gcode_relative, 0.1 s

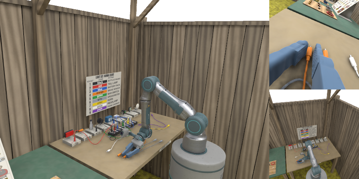R 438 214 859, 17 92 -35, 98 -13 12, 16. Base. Camera -215 1284 1619, 47 -85 -23, -87 -50 5

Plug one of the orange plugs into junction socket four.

G91 G1 X0.0 Y0.0 Z0.0 A0.0 B0.0 C0.0 S9.7
